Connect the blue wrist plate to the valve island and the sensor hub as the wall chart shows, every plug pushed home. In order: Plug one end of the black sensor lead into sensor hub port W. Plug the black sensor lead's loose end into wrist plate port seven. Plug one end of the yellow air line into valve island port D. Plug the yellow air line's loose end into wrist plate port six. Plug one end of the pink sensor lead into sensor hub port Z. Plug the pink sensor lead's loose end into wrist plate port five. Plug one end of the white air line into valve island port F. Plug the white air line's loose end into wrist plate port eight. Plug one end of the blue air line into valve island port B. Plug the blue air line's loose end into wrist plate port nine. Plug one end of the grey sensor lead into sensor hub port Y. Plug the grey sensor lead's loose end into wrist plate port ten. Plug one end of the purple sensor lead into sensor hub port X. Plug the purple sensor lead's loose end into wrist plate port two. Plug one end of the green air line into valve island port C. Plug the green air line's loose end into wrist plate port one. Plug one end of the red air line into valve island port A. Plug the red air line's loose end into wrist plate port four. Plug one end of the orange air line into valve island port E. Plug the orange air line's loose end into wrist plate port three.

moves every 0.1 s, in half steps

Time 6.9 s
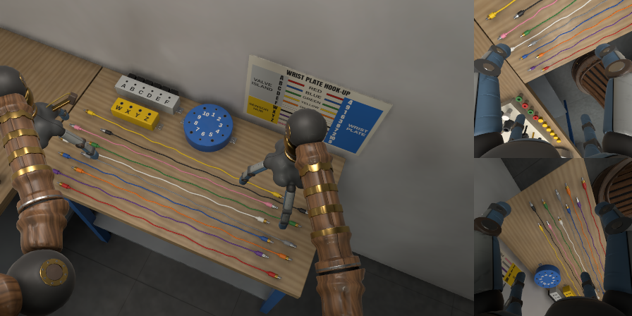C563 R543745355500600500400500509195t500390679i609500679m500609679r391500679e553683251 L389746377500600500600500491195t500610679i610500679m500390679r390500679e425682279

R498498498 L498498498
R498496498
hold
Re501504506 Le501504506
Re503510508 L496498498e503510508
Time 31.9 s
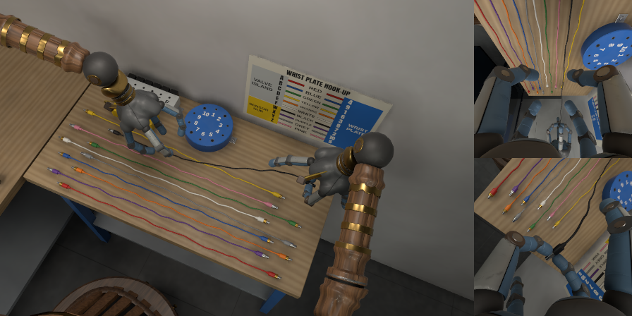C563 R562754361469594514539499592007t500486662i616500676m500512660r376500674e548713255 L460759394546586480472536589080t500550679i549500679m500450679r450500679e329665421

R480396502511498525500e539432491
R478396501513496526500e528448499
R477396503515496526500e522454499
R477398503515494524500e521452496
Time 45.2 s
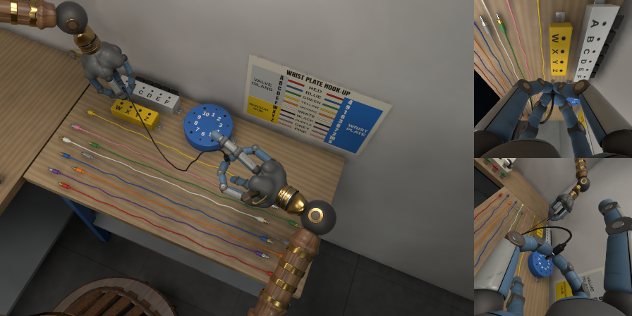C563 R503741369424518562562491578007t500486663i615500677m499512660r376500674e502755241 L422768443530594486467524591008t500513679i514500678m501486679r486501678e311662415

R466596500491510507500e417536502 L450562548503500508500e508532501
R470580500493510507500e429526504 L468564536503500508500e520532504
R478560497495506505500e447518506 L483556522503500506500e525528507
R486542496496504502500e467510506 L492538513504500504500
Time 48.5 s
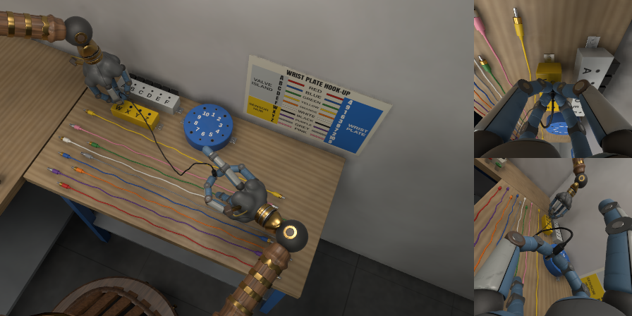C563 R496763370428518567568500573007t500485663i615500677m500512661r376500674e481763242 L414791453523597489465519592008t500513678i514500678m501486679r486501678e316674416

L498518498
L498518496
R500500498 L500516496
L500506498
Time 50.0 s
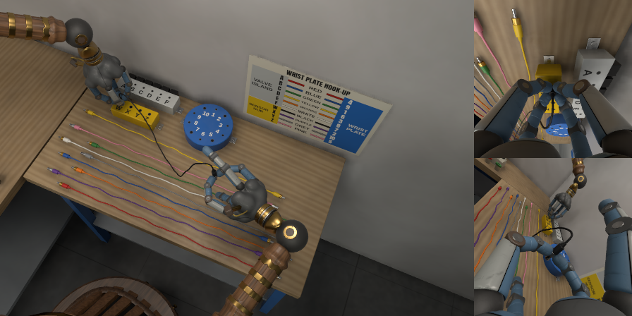C563 R496763370428518567568500573007t500486663i615500677m500512661r376500674e481763242 L413793453523597489465518592011t500515679i516500678m501484679r485501679e317674416

Lt500502499i501500499m500499499r499500499
L500496498t500502499i502500499m500498499r498500499
L498484498t500506500i506500500m500495500r495500500
L494470499i506500501r494500500
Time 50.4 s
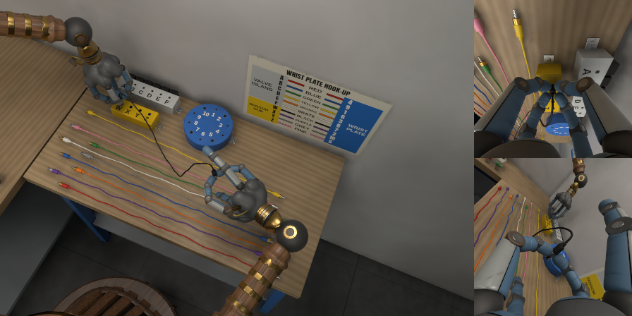C563 R496763370428518567568500573007t500486663i615500677m500512661r376500674e481763242 L413791453523597489465518592019t500519678i519500677m501480679r481501678e316674416

L490454499500498500500t500504501m499497500r496500500
L491440493498494502500t500503500i503500501m499497500r496500500e488462501
L497424475496486504500t500508501i507500501m499492500r492499501e490446503
L507412459496478504500t500510500i509500501m500490500r490499501e486438500
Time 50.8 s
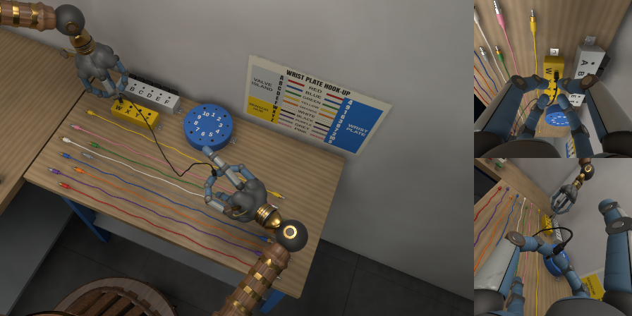C563 R496763370428518567568500573007t500486663i615500677m500512661r376500674e481762242 L412776450522597490457519588032t500526679i526500679m500474679r474500679e312664416

Re508498499 L510408449495474505500e490432499
Re508498499 L513410445493472507500r496500500e496432500
L525418441491470505500e510438503
L538428436491468505500i501500500
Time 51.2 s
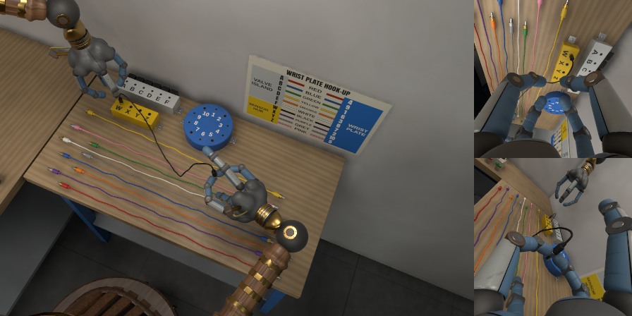C563 R496763370428517567568500573007t500486663i615500677m500512661r376500674e481763242 L416757438521597491438520576044t500531679i531500679m500468679r469500679e310648415

L550442431491468507500
L563454429491468507500e556466519
L573470428493468505500e570474522
L577480431493470505500e576480521
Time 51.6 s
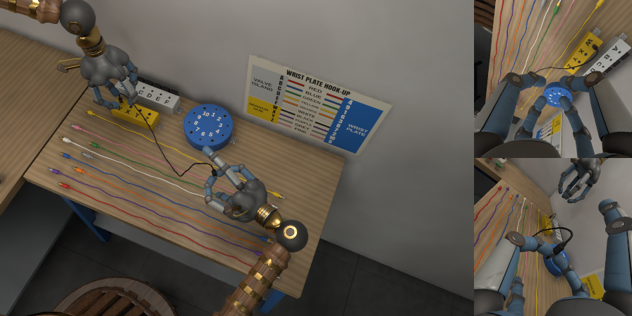C563 R496763370428518567568500573007t500486663i615500677m500512661r376500674e481762242 L430749423518598491420520556044t500532679i531500679m500468679r468500679e320639418

L579486431493472505500e580492522
L580486433493472505500e584496520
L579486431493472505500e589494517
L579488431493472505500e591496513
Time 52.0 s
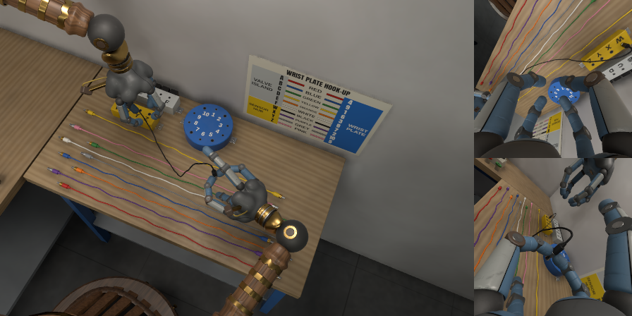C563 R496763370428518567568500573007t500486663i615500677m500512661r376500674e481763242 L448746408516598490408518536044t500532679i532500679m500468679r468500679e339636422

L579486431494472503500e590498509
Rm499488491 L578488433496472504500e592500505
L578488433495472505500e595500501
L578490433493472505500e595504497
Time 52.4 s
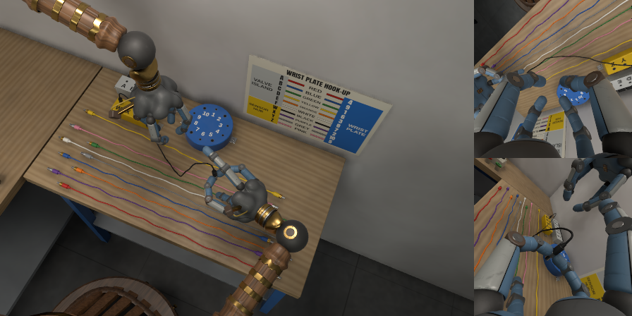C563 R496763370428518567568500573007t500486663i615500677m499512661r376500674e481762242 L466744393514598489402515514044t500532679i532500679m500468679r468500679e360634423

L578494433496476504500e593506493
L578496435496480502500e596508487
L580500435498484502500
L576504436498488502500
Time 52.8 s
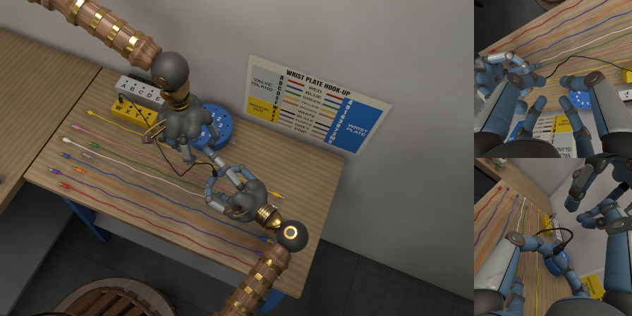C563 R496763370428518567568500573007t500486663i615500677m499512661r376500674e481763242 L484744379513599488401512499044t500532679i532500679m500468679r468500679e381635420

L565506447e577518481
L551506460500498498500e563512481
L534504472500498498500
Rm501488492 L518504482
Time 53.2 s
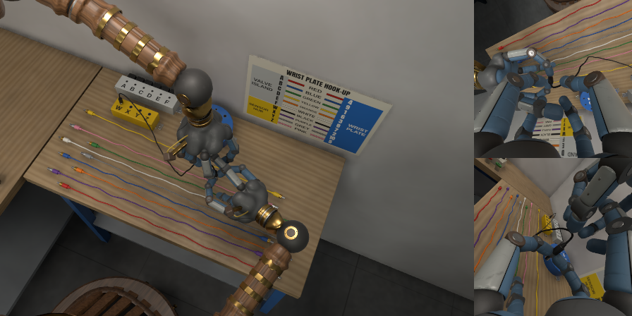C563 R497763369428517567568500573007t500486663i615500677m499512661r376500674e481763242 L495745371512599488401512496044t500532679i532500679m500468679r468500679e395638417

L507500491
hold
hold
hold
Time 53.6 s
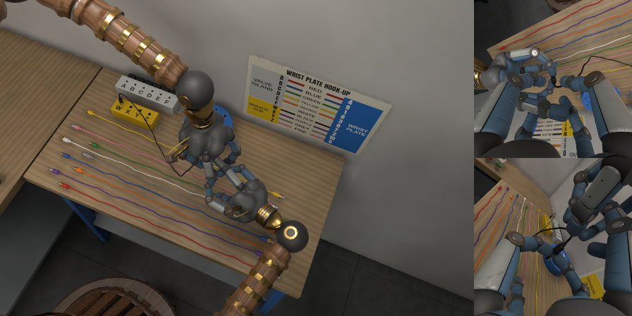C563 R496763369428517567568500573007t500486663i615500677m500512661r376500674e481763242 L496745370513598488401513496044t500532679i532500679m500468679r468500679e397639416

hold
hold
L496500502
L494500501
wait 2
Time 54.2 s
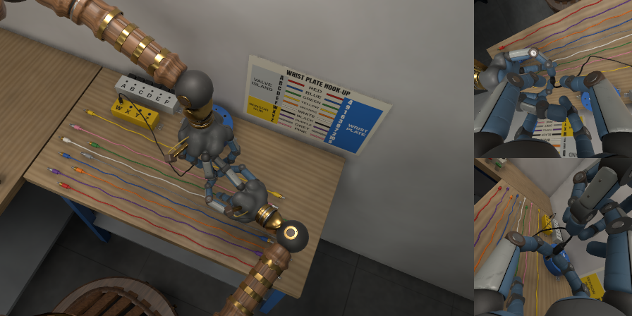C563 R497763369428517567568500573007t500486663i615500677m500512661r376500674e481763242 L495746371513598488401513496044t500532679i532500679m500468679r468500679e396639416

hold
L500522496498500498500
L505544495496500496500t500498500i497500500m500503500r503500500e508536501
L503544494496500496500t500496500i495500500m500505500r505500500
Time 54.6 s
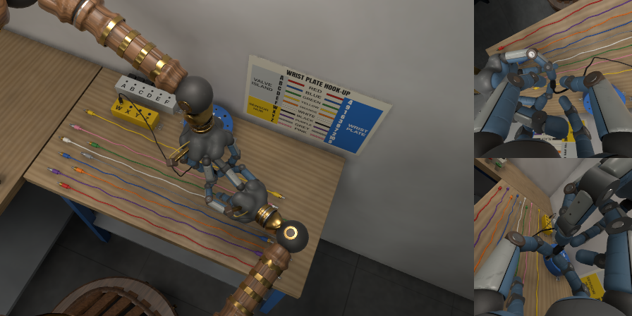C563 R496763369428517567568500573007t500486663i615500677m500512661r376500674e481763242 L496751370514598487401514496043t500531679i531500679m500469679r469500679e397642417

L502532496498500496500t500496500i494500500m500505500r505500500
L500524496498500496500t500496501i494500500m500505500r505500500
L498514496t500496501m500504500r504500500
Lt500496498i493500497m500506497r507500497
